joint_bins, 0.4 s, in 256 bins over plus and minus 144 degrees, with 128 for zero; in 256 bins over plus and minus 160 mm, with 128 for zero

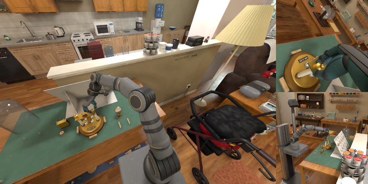R joints 0 39 35 69 16 75 -90, 457 271 167, 0 0 -100, -41 91 0, 15, tips 13 24 104, 21 51 106, 5 52 105. Torso joints 532. Base. Camera 17 129 659, 68 -27 -68, -37 -93 0

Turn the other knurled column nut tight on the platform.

124 113 121 147 129 103 160 0 128 128 128 128 128 128 128 128 128 128 128 128 128
